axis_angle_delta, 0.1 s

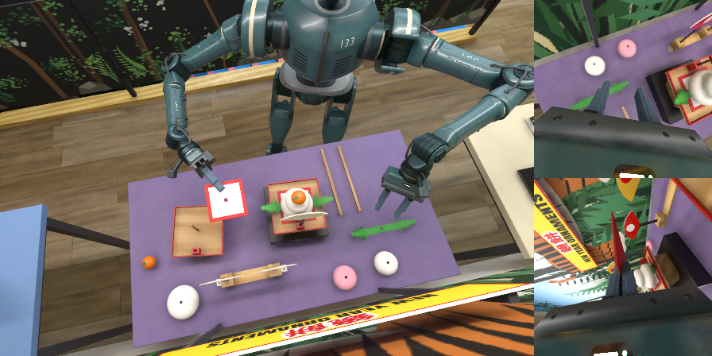R 552 -236 228, 61 78 -13, -9 -10 -99, 3. L 532 253 219, 56 -15 -82, -26 -97 0, 44. Base. Camera 789 -32 1020, -34 -9 -94, -18 98 -3

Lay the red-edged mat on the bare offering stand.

right position: 0.6 -0.7 -0.3; rotation: 0.00 0.00 -1.00 0.5; gripper: 0.4
left position: 0.0 0.0 0.0
base: 0.0 0.0 0.0
